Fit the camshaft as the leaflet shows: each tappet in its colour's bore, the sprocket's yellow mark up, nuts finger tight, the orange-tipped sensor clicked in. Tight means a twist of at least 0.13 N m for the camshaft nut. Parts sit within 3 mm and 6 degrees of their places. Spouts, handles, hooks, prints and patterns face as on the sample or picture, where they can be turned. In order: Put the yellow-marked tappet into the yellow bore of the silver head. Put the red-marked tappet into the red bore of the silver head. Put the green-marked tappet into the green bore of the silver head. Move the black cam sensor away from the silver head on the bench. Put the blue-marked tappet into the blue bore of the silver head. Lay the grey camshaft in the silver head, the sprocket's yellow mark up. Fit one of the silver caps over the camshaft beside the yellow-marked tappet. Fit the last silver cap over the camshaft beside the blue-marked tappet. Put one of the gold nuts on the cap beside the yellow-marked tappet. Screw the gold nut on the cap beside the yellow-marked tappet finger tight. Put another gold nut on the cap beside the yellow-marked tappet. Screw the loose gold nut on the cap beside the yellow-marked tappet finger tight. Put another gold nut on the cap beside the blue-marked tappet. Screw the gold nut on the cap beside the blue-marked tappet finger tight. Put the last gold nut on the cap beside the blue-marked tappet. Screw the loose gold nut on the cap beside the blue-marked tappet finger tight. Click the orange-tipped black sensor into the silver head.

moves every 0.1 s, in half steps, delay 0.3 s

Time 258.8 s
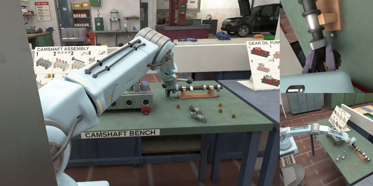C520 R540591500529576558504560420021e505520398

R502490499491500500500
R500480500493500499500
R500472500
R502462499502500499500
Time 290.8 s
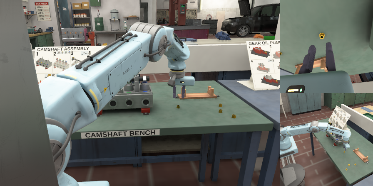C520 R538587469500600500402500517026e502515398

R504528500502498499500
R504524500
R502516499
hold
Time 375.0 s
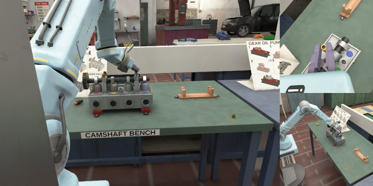C520 R494556480555557561574500433012e472475386

R502500499
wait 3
R505500496500500500511
R506500495498500501500
R505500498491500509500
R500502500483500516500
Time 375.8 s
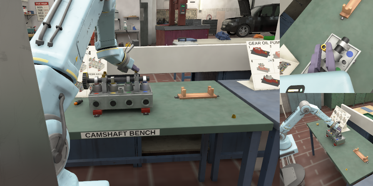C520 R494556480555557561574500433011e472475386

R500502500478500519500
R500502500478500519500
R500502500478500519500
R500502500478500519500
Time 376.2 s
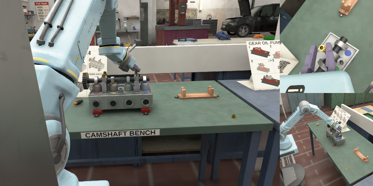C520 R496557479552564557574500433023e474475385

R498504501479500521500
R499504498480500520500
R501502497478500519500
R500500500478500519500
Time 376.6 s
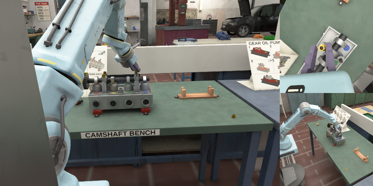C520 R496557479542579545574499433023e480477385

R498502501478500519500
R499502498480500518500
R499502498480500518500
R499502498479500521500
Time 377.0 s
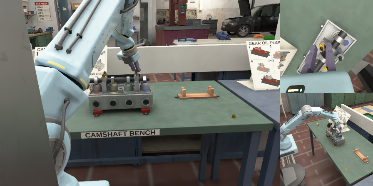C520 R495557479529591531574499433023e486482387

R500502500479498521500
R500500500480498518500
R497500499480500518500
R497500499480500518500
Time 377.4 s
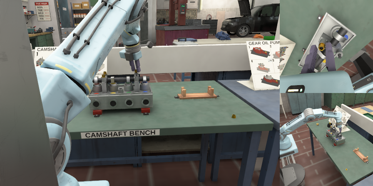C520 R495558479515598516574499433023e489489391

R500502500487500510500
hold
hold
hold
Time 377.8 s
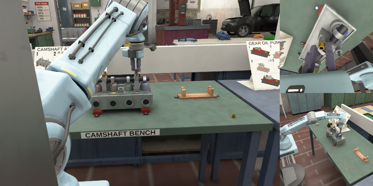C520 R495558479501600501574500433023e488498397

R497498503500500500484
R494498505500508500500
R493500503500542500500
R495500498500578500500
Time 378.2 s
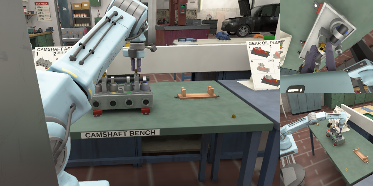C520 R495558479500600499574499433023e488500398

R495500498500596500500
R495500498498598501500
R496500500497596499500e494500501
R496500500499598498500
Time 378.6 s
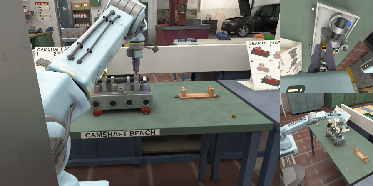C520 R493558479499600499542499409012e486499399

R495502502499600498500
R495502502497600499500
R495502504500602500500
R495502504500604500500
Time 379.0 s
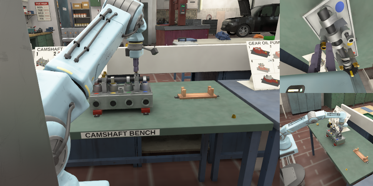C520 R492558479499600499469499405011e485498399

R498502505497602499500
R498502505497602499500
R499502507500604500500
R501502506500604500500
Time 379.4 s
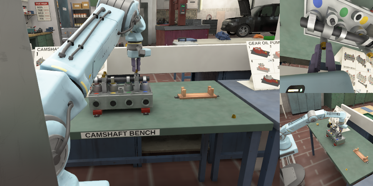C520 R492558480499600499411499454011e481497400

R501502506497604499500
R502502505498602501500
R504502505500602500500e496506506
R504502505499602498500
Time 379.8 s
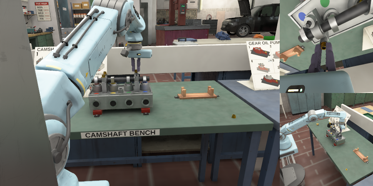C520 R491558481500600499405500530011e478498401

R505502502498602501500
R505502502498604501500
R505502502497604499500
R504502500499604498500
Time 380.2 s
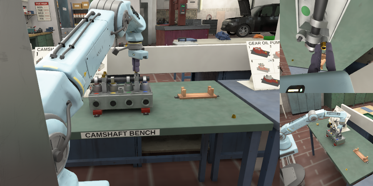C520 R492558482500600499453501588011e476499403

R506502499500602500500
R505502498500602500500
R505502496497602499500
R503502497497604499500
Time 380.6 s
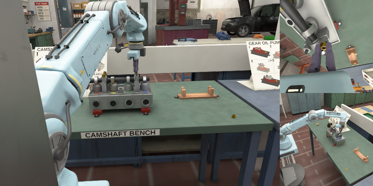C520 R493558482500600499529501596011e473500404

R502502495499602498500
R502502495500602500500e492492497
R500502496498602501500
R499502494497604499500
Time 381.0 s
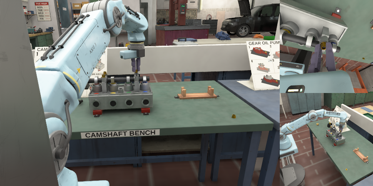C520 R494558481500600499588501547011e470500404

R498502495499602498500
R496502495499600498500
R497502497500572500500
R497502499500532500500
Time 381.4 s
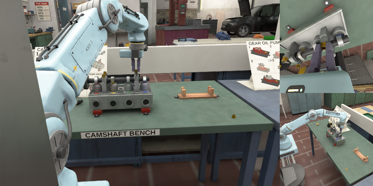C520 R494558480499600499596500471011e468499404

hold
hold
R501502497498498501510
R505502496500490500508
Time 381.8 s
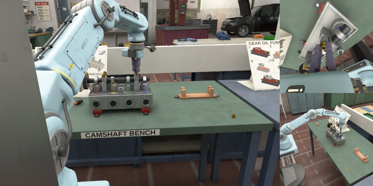C520 R494558480500600499575500434011e465498404

R506500499500454500500
R504498505500416500500
R504500509500396500500
R501500508501394502500
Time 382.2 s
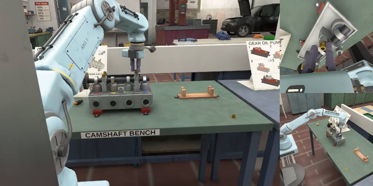C520 R495558479500600499580500440020e465498404

R500500509501394502500
R498500510503394501500
R497500508502394499500
R496500506500394500500
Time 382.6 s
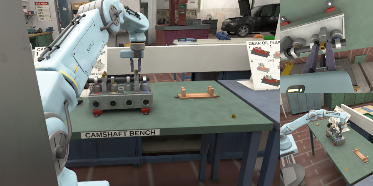C520 R495558481499600499599501512020e469500404

R494502505500394500500
R491500504500394500500
R490498502500394500500e514500498
R492500501501394502500e515498495
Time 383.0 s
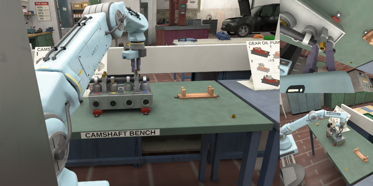C520 R494558483500600499560501580020e472502405

R493500499501394502500
R492500497500394500500
R493500494500396500500
R493500494503396501500
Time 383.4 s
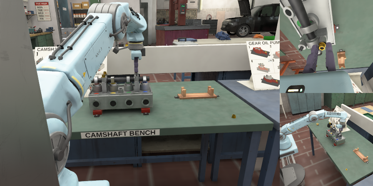C520 R493558483499600499483501599020e474502404

R493500494503394501500
R497500493500394500500
R499500492500394500500
R499498492502394499500
